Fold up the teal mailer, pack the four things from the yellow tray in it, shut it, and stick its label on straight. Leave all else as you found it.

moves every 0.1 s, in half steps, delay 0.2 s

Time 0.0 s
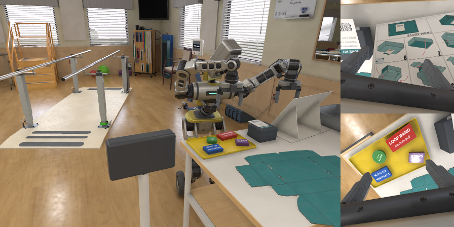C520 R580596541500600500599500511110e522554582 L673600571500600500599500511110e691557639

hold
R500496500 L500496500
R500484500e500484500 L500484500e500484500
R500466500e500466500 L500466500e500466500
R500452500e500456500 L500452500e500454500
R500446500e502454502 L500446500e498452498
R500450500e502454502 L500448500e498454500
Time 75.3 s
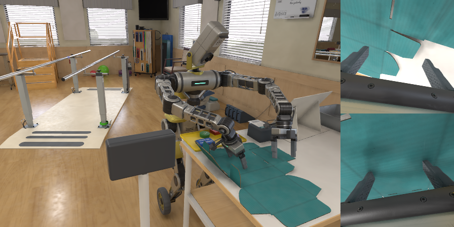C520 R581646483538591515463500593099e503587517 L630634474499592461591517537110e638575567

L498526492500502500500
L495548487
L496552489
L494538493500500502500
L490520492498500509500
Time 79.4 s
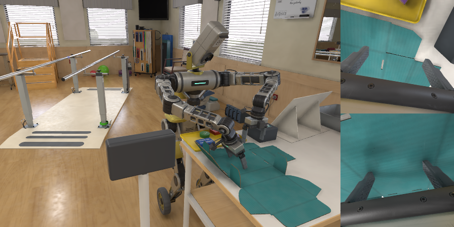C520 R581646483538591515463500593099e503587517 L610637520496600499593504536110e651567579

L498556498
L499540496
L495522495
L489508494
L484506493
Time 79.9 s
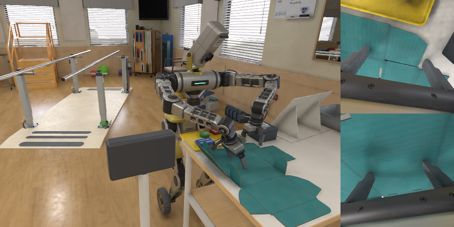C520 R581646483538591515463500593099e503587517 L610646519496600499593504536110e650572578

L482504491
L486494493498500509500
R502522502500500500500 L486482493495500513500
L488472492493500516500
L486468493491502518500e516490519
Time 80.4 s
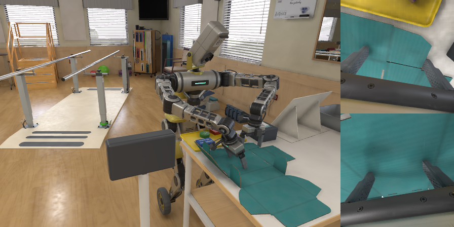C520 R581645482538591515463500593099e503587517 L608647519496600499593504537110e649572576

L484462493490502522500
L482456491489502527500
L475450489488502531500
L469450486487502535483
L462458483485502538500
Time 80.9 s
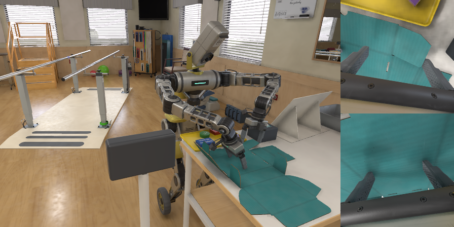C520 R581645482538591515463500593099e503587517 L607638518482598493591520536110e654570582

L460470484485500538472
L458488482487500535500
L455506480489500529481e500528500
L455532479493500518500e488526482
L455552480e480526471
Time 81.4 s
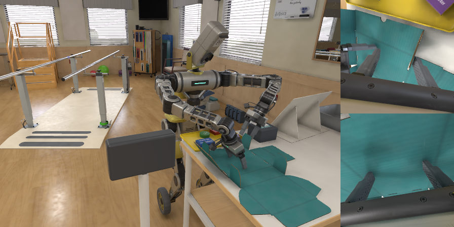C520 R581646482538591515463500593099e503587517 L597628515453586482580550531066e658575588

L467558486e480526473
L478550490e483522479
L489536494
L495514497502500500497
L497468496503500493500
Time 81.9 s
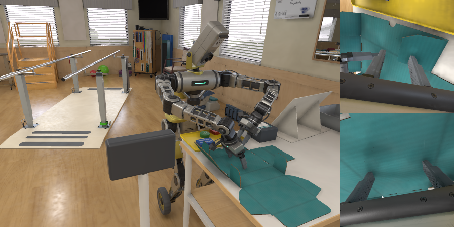C520 R581646482538591515463500593099e503587517 L587639511447582479576557530047e654581582

L501426496505500487506
L521408492508500478500
L546424487511500473512e483434485
L573458477513500473500e483454487
L596490472512500471514e483472485
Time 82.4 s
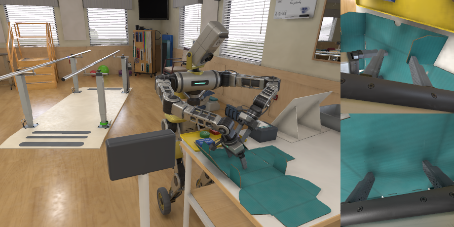C520 R581646482538591515463500593099e503587517 L588628510455587482582548532051e652574580

L607510474512500471500
L608518478511500471516
L605532485509500474500
L605542493508500478516
L602548498508500480500e500512498
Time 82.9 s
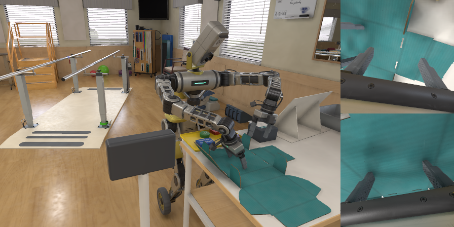C520 R581646482538591515463500593099e503586517 L612624504479597492591522536094e648567576

L594548501509500482500e497510496
L557532501504500487500
hold
L502502498
hold
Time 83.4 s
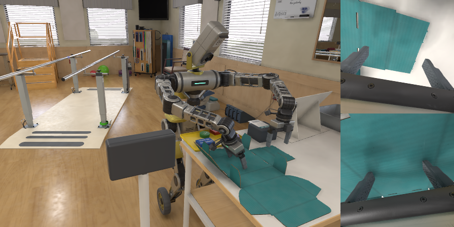C520 R581646482538591515463500593099e503587517 L636634504496600499593504536110e648570575

L502506498
L502522500
L502540500502498502500
L502546502
L502544500500498500500
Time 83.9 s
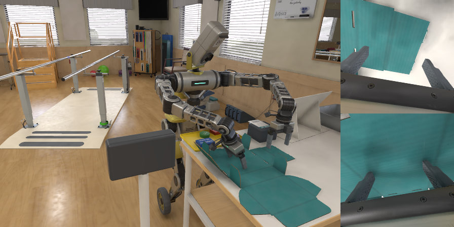C520 R581646482538591515463500593099e503587517 L636637504496600498593504536110e648570576

L502540500
L500534498
L495520495
L489508494
L484506491
